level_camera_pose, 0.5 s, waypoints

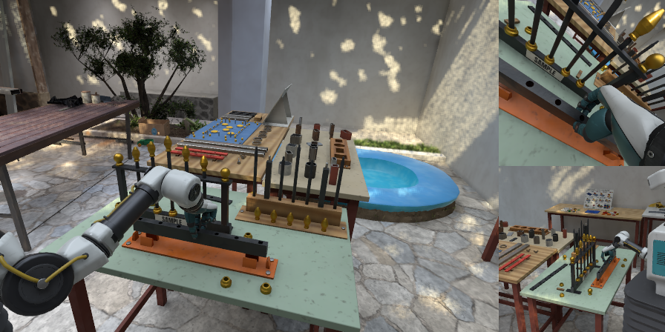R -134 501 712, 0 100 0, 25 0 97, 14, tips 15 31 124, 24 60 125, 5 60 125, -10 43 56, -22 42 51. Base. Camera 585, 1 38 93, 100 -4 0
R466625428500600500525500597014t500500500i500500500m500500500r500500500l500500500 B500500500

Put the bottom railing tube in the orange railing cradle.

R467628428501600500525499597000t503526489i497486494m500487494r500499500l501500500
